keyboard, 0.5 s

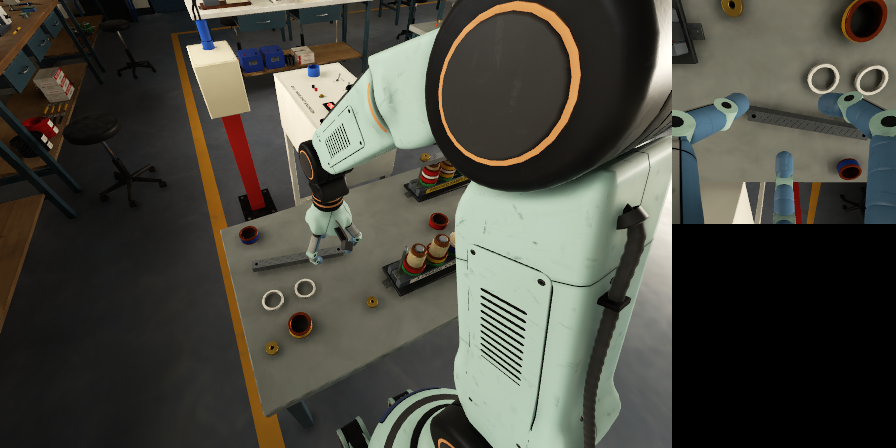R -15 533 386, 1 100 0, -99 1 10, 68, tips 0 -42 147, 36 20 146, -36 21 146. Base. Camera 709, 0 76 65, 100 0 0

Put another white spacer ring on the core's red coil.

> a66 f54 s17
